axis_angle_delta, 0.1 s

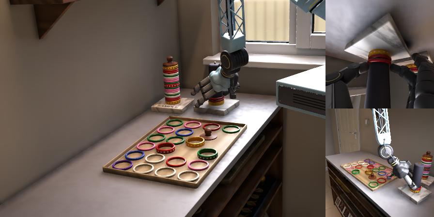R 693 5 68, 65 -23 -72, 34 94 0, 52, tips 0 -39 163, 30 95 176, 0 36 165, -30 95 177. Camera -700 1263 671, 78 -54 -33, -59 -80 -8

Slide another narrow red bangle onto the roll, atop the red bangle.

position: 0.0 0.0 0.0; rotation: 0.07 0.38 0.92 0.1; gripper: 5.2; thumb: 0.0 0.0 0.1; index: 0.0 0.0 0.0; middle: 0.0 0.1 0.2; ring: 0.0 0.0 0.0
